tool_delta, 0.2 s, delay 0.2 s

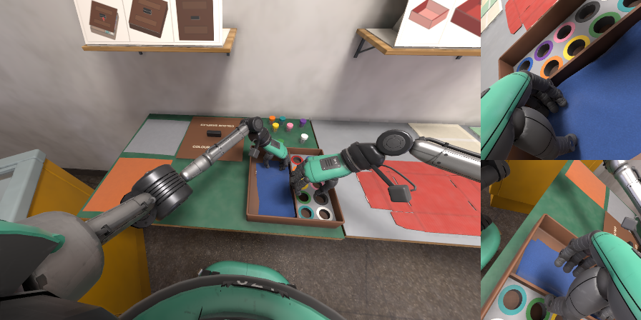R 192 422 219, -1 100 0, -100 -1 10, 40, tips 15 19 124, 21 74 125, 4 74 126, -13 74 122, -28 77 109. L 134 538 393, 1 100 -1, -99 1 13, 39, tips 15 -20 124, 21 -74 125, 4 -74 126, -13 -75 122, -27 -76 109. Base. Head 8 46. Camera 560, -1 78 62, 100 1 0

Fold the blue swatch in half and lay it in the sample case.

R500500500500500500501t500500500i500500500m500500500r500500500l500500500 L504508500500500496501t501501500i500500500m500500500r500500500l500500500 B500500500 E500500
